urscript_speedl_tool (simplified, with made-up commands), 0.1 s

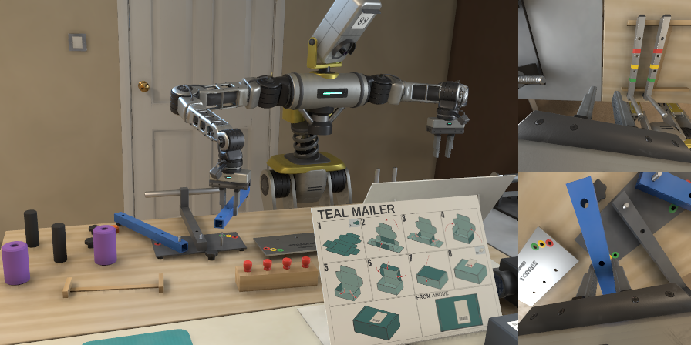R -65 569 1527, 0 100 0, -98 0 21, 26. L 632 454 1832, 1 100 0, -99 1 -11, 30. Base. Camera 670, 1 28 96, 100 -4 0

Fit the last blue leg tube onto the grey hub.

right: speedl(in_tool([0.008, -0.003, 0.053, 0.00, 0.00, 0.00]), a=5)
right: rq_move(255)
left: speedl(in_tool([0.000, 0.000, 0.000, 0.00, 0.00, 0.00]), a=5)
left: rq_move(186)
set_base([0.000, 0.000, 0.00])
